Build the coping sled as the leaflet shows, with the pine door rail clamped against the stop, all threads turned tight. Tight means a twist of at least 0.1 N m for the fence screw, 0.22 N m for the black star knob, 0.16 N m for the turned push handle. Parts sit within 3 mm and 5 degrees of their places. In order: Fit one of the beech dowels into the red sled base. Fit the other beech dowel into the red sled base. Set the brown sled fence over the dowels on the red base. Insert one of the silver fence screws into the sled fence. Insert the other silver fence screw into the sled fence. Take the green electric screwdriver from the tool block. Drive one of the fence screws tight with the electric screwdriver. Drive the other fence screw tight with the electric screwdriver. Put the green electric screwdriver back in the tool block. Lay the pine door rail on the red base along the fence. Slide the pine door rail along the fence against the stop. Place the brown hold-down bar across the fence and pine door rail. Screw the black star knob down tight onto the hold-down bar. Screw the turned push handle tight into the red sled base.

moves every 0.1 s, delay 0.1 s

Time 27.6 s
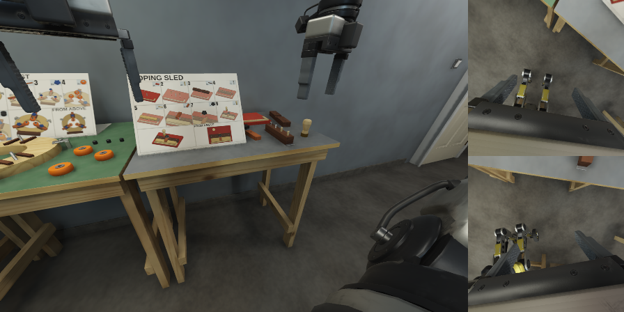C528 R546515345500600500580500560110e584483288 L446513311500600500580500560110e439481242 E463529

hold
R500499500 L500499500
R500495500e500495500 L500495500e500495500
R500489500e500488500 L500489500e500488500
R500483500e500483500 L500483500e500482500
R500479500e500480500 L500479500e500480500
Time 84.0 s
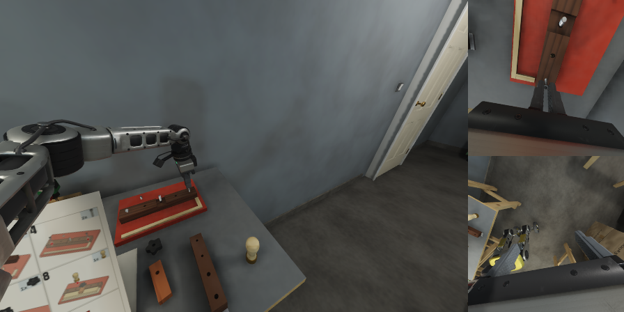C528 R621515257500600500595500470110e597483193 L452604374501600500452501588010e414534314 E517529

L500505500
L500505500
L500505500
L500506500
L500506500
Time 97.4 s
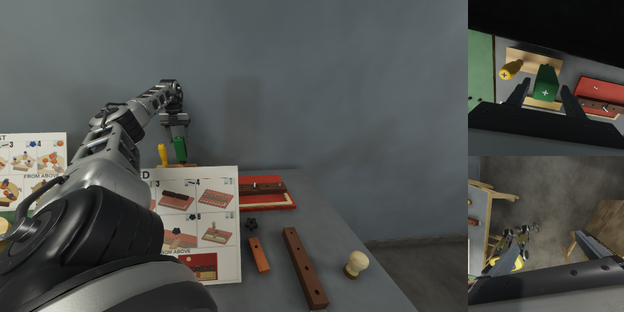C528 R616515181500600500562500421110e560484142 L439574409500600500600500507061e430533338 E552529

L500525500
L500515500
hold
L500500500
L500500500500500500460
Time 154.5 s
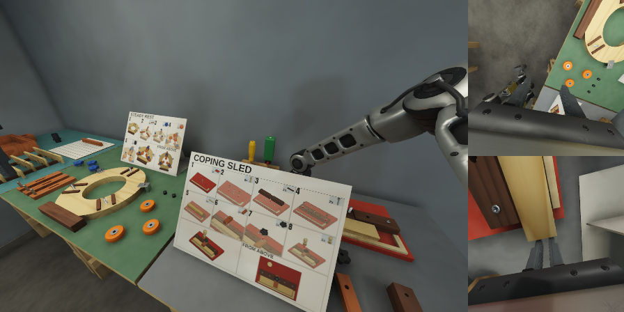C528 R552617352500600500461500408013e579512309 L391545302500600500522500597058e378509234 E483529

R501500500
R506500498
R512500495
R516500493
R516500493
R516500494
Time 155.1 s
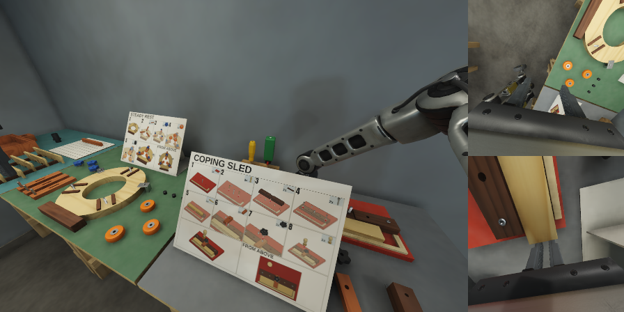C528 R557617350500600500461500408013e582511307 L391545302500600500522500597058e378509234 E483529

R516500493
R514500494500500500500
R512500495
R509500496
R506500497
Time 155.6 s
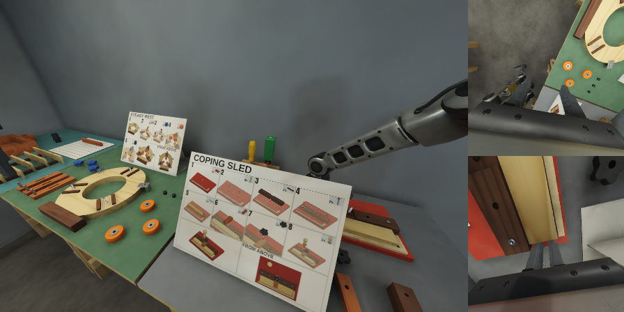C528 R564617347500600500461500408013e588511303 L391545302500600500522500597058e378509234 E483529

hold
R501500500
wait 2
R497495502
R494489503
R495479502500499500500
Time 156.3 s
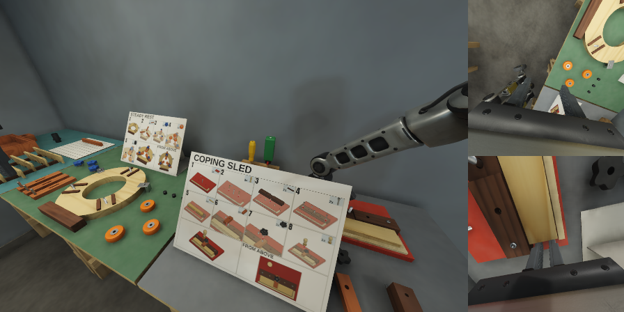C528 R565617347500600500461500408013e589510302 L391545302500600500522500597058e378509234 E483529

R501471499500496500500
R510471495500487500500
R517477492500477500500
R521484491500472500500
R521489491500471500500
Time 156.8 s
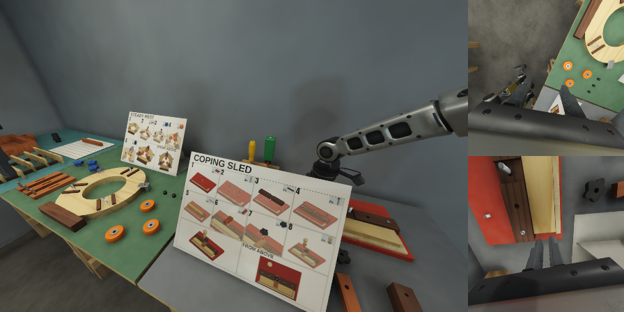C528 R567603346500600500479500402013e595505295 L391545302500600500522500597058e378509234 E483529

R521492491499471500500
R520493491499471500506e517506483
R519494492500471499500
R518495492500471499508
R517497493500471500500
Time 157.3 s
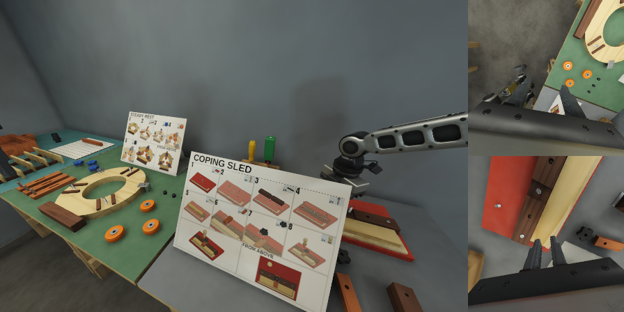C528 R578599341500600500532500405019e606508284 L391545302500600500522500597058e378509234 E483529

R515499493500471500508
R514500493499471500500
R514499494499471499509
R515499494500471499500e507505489
R514500494500472500504e506503489
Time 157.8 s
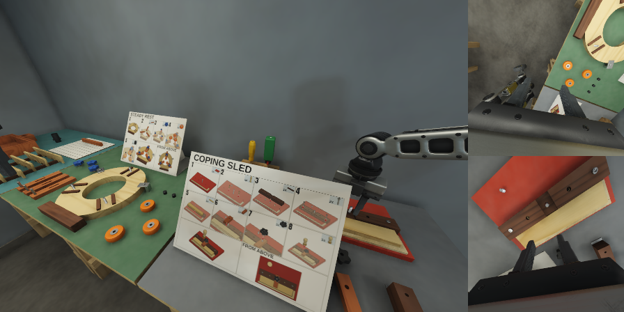C528 R587598337500600500577500436044e613514276 L391545302500600500522500597058e378509234 E483529

R511500495500476500500
R509499496500482500500
R505500497500490500500
hold
hold
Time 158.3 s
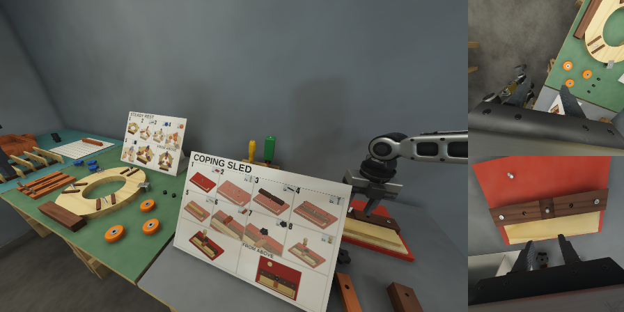C528 R592597335500600500595500469048e616515272 L391545302500600500522500597058e378509234 E483529

hold
B500500499
B500500490
B500500474
R501500500 L501500501 B500500457
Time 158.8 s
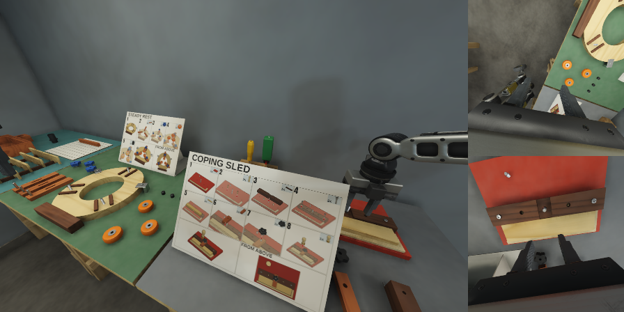C528 R592597334500600500595500469048e615515273 L391545302500600500522500597058e378509233 E483529

R502500499 B500500444
L501500501 B500500436
B500500435
R500500500 B500500440
B500500450
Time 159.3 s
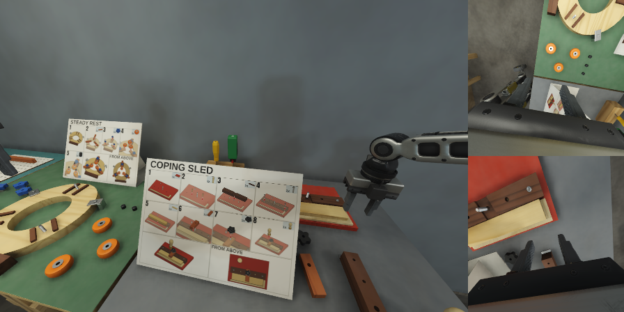C528 R592597334500600500595500469048e614515274 L391545303500600500522500597058e378508232 E483529

B500500465
R499500500 B500500484
R498500501 L499500498
hold
hold
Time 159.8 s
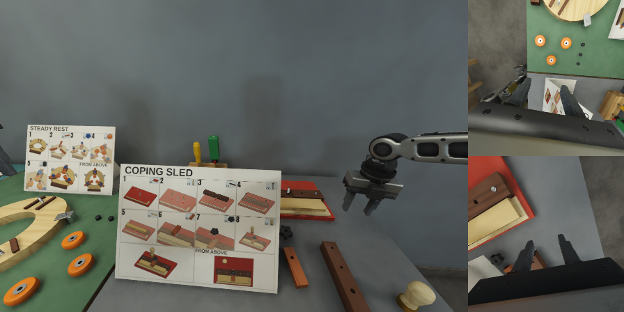C528 R592597334500600500595500469048e616515271 L391545302500600500522500597058e378508234 E483529

hold
R497501497500492500500
R493502494500483500500
R490502492500476500500
R488502491500472500500
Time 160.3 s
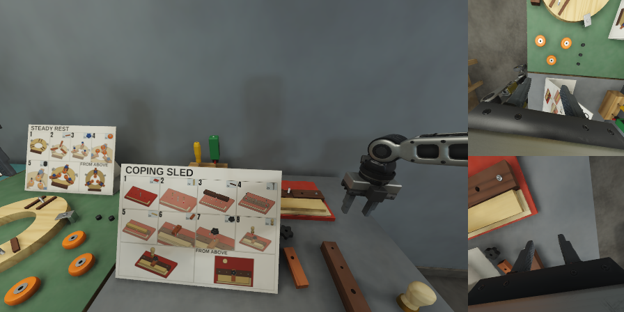C528 R590598333500600500599500485048e616516271 L391545302500600500522500597058e378509234 E483529

R488503490500471500500
R488503490500470500500
R487503490500470500500
R487503490500470500500e500499499
R488503489499470500500e500499500
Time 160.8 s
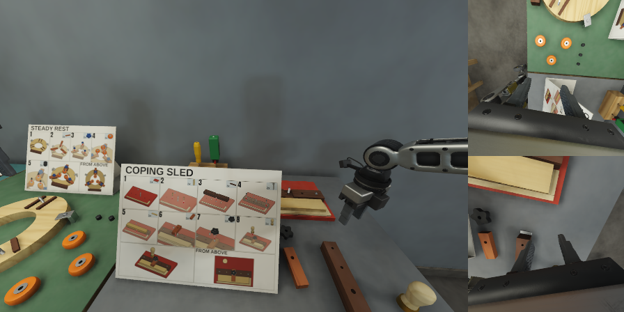C528 R583599328500600501592500539048e617517270 L391545302500600500522500597058e378509234 E483529

R488503489499470500500
R488503490500470500500
R488503490500471500500
R487503490500471500500
R487503490500470500500
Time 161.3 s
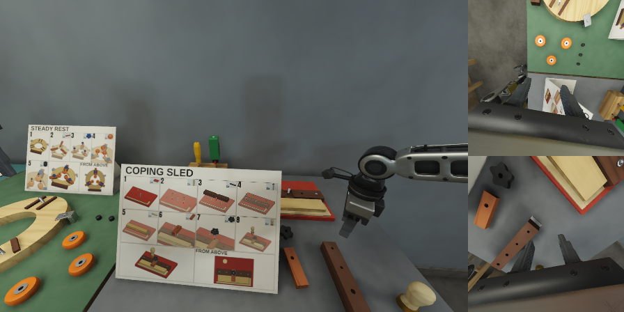C528 R577601322500600500557500582048e617517270 L391545302500600500522500597058e378509234 E483529

R488503490500470500500
R488503490500470500500
R488503490500470500500
R487503490500470500500e500502502
R487503490500470500500
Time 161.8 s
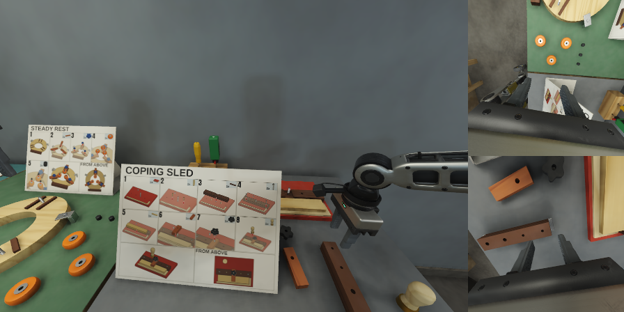C528 R570603317500600500504500600048e618520270 L391545302500600500522500597058e378509234 E483529

R488503490499470500500
R488503490499471500500
R488503490500471500500
R488503490500470501500
R488503489500470500500
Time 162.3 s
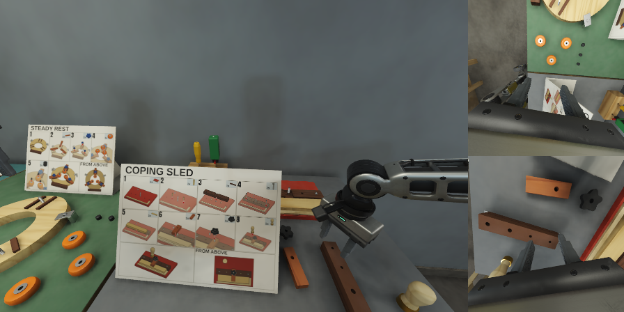C528 R563604311500600500450500587048e618524272 L391545302500600500522500597058e378509234 E483529

R487503490500470500500
R487503490500470500500e499513506
R488503490500470500500e494493510
R488503490500470500500e491482513
R485504490500470501500e488482516
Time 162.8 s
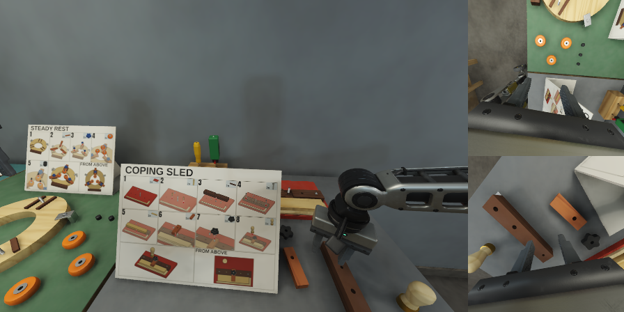C528 R557606306501600500412500547048e617527275 L391545302500600500522500597058e378509234 E483529

R483506490500471501500e485482520
R479510489500474500500e476480530
R474514489500478500500
R473515490500482500500
R477514492500487501500
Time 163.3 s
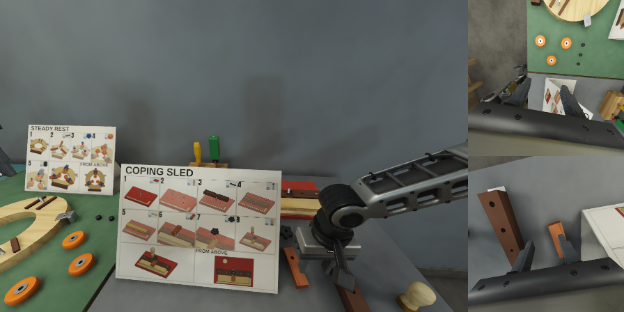C528 R545611300501600500400501500048e606517289 L391545302500600500522500597058e378509234 E483529

R486508495
R495502499500499501500
R500500500
hold
hold
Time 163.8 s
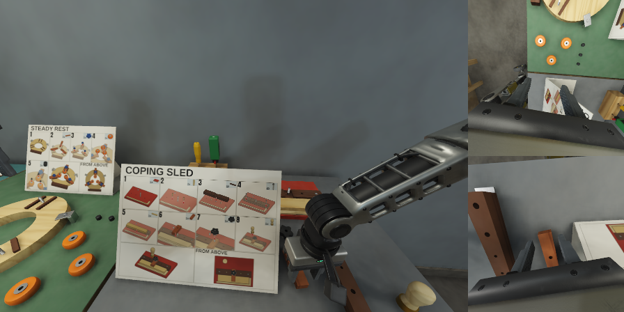C528 R540614298500600500400500491048e598515298 L391545302500600500522500597058e378509234 E483529

R500507501
R501514501
R501518501
R500517500
R500510500e491501507
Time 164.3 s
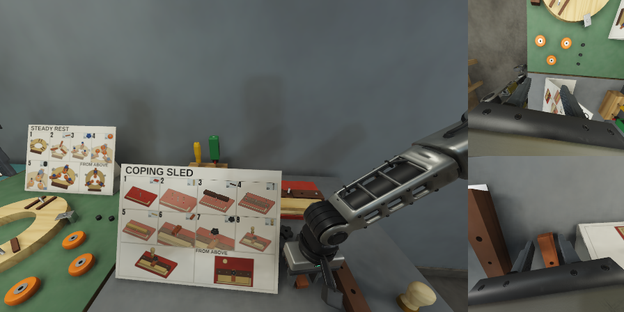C528 R541620299500600500400500491048e596518300 L391545302500600500522500597058e378509234 E483529

R500503500e495498503
hold
hold
hold
R500500500499500500460
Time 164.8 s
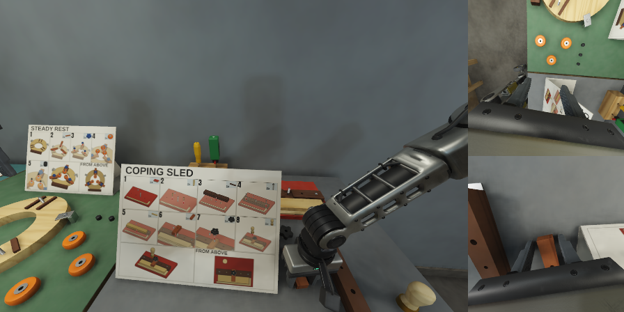C528 R541622299500600500400500491048e594518302 L391545302500600500522500597058e378509234 E483529

R500500500499500500460
R500500500500500500467
hold
hold
hold
R505491502500501500500
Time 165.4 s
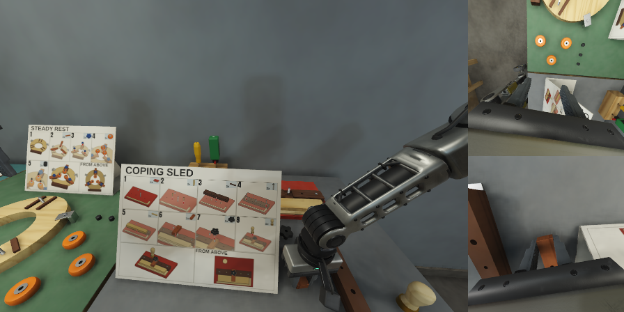C528 R541622299500600500400500492029e594518302 L391545302500600500522500597058e378509234 E483529

R511481504
R519473510500503500500
R524470517500504499500e532494462
R519474529500504499500
R511480540500503499500
